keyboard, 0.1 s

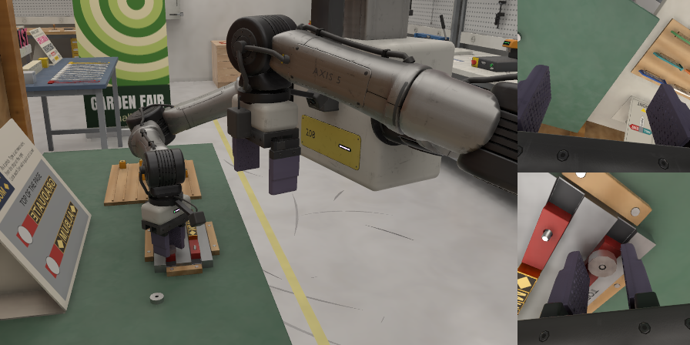R -189 510 970, 0 100 1, -56 0 -83, 34. L 7 242 678, 0 100 0, 47 0 -88, 94. Base. Camera 551, 0 34 94, 100 0 0

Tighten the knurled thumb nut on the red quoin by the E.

R> d1 z5
